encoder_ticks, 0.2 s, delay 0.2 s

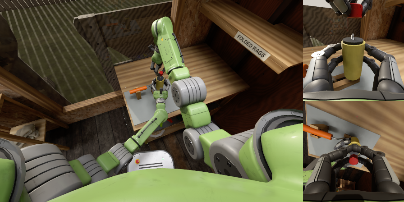R joints -10 25 73 9 127 139 -170, 608 -106 983, -1 0 -100, 61 -79 0, 0, tips 18 -7 141, 18 3 139, -18 17 145, -18 -17 145. L joints -47 1 17 69 73 47 -6, 596 -118 892, 99 -12 0, -12 -99 0, 47, tips 18 30 146, 18 -33 146, -18 -32 146, -18 30 146. Torso joints 681. Base. Camera 100 -7 1510, 49 -5 -87, -10 -100 0
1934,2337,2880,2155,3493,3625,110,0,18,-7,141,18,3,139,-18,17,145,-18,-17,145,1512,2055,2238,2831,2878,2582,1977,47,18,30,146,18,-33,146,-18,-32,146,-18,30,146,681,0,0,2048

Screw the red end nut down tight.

1934,2335,2883,2155,3493,3626,109,3,18,-14,144,18,12,143,-18,7,142,-18,-7,142,1512,2052,2240,2834,2879,2582,1975,32,18,14,142,18,-8,139,-18,-9,139,-18,8,140,681,0,0,2048
